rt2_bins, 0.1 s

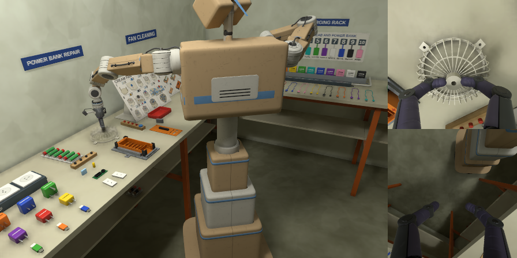R 310 -278 1048, 0 0 -100, 1 100 0, 52, tips 0 -35 146, 0 34 147. L 314 661 895, 0 1 -100, 95 32 0, 24, tips 0 23 129, 0 -18 130. Base. Camera -1121 271 1587, 89 -9 -46, -12 -99 -4

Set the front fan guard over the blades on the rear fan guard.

0 128 128 128 128 128 128 150 128 128 128 128 128 128 128 128 128 128 128 128 237 128 130 129 128 124 130 128 128 128
